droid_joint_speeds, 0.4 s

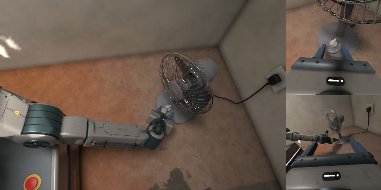R joints 37 10 35 93 -92 89, 681 -154 285, 9 99 -7, 95 -10 -28, 110. L joints 25 -9 37 -72 -50 97, 671 252 70, 50 61 -62, 77 -63 1, 52. Torso joints 241. Camera 480 23 832, 12 40 -91, 98 -18 5

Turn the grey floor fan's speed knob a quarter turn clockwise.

[0.00, 0.00, 0.00, 0.00, 0.00, 0.00, 0.00, 0.10, 0.03, -0.19, -0.04, 0.05, 0.11, 0.53, 0.000]
